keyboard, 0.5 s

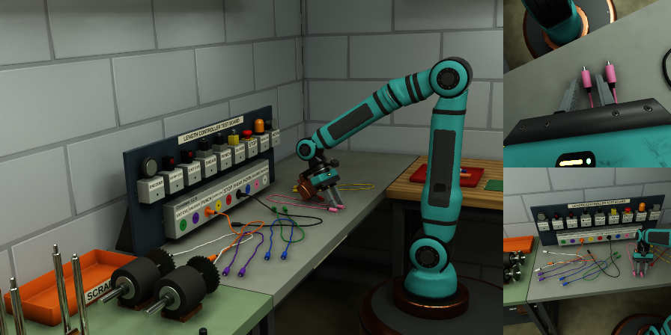R 279 649 1956, 39 87 -32, -64 0 -77, 32. Camera 668, -1 25 97, 100 5 0

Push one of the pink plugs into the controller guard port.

> f1 x32
